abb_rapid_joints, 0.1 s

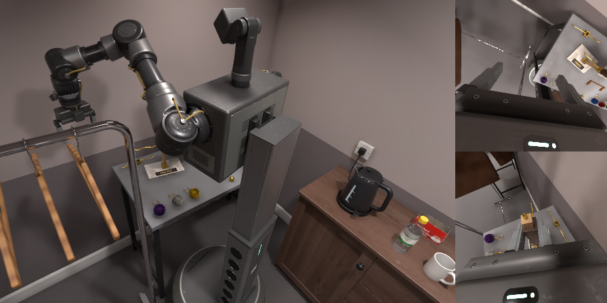R joints 61 40 -84 113 -26 -18 71, 514 -40 283, 34 76 -56, 91 -41 0, 24. L joints 118 -21 120 100 67 22 -167, 535 337 412, 0 0 -100, 0 -100 0, 110. Torso joints 903. Base. Camera -407 685 1038, 45 -66 -60, -77 -63 10
T_ROB_R: MoveAbsJ [61.0,40.0,-84.3,113.2,-25.8,-18.2,71.1], vmax, fine, tool0;
T_ROB_R: g_MoveTo 24.4;
T_ROB_L: MoveAbsJ [118.1,-20.9,119.9,100.4,66.5,22.4,-167.2], vmax, fine, tool0;
T_ROB_L: g_MoveTo 110.0;
Set_torso [902.5];
Set_base [0.0,0.0,0.0];

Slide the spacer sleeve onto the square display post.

T_ROB_R: MoveAbsJ [60.9,39.9,-84.4,112.7,-25.7,-17.3,70.5], vmax, fine, tool0;
T_ROB_R: g_MoveTo 38.4;
T_ROB_L: MoveAbsJ [118.0,-20.8,119.9,100.2,66.5,22.4,-167.1], vmax, fine, tool0;
